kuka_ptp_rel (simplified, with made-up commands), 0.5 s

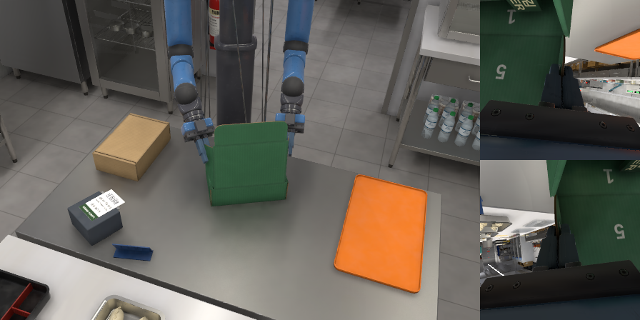R joints -6 -9 109 17 -48 -24, 549 -119 161, 77 30 -57, -39 92 -4, 7. L joints -10 -14 114 -1 -45 -1, 521 138 160, 81 -13 -57, 19 98 4, 6. Torso joints 816. Base. Camera 1646 -105 1111, -75 6 -66, 5 100 3

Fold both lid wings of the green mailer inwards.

R: PTP_REL {A1 -13.23, A2 -3.33, A3 -1.88, A4 -38.14, A5 10.46, A6 46.95}
R: GRIP(4.1)
L: PTP_REL {A1 -14.54, A2 0.00, A3 -4.70, A4 -37.33, A5 -1.51, A6 46.88}
L: GRIP(4.2)
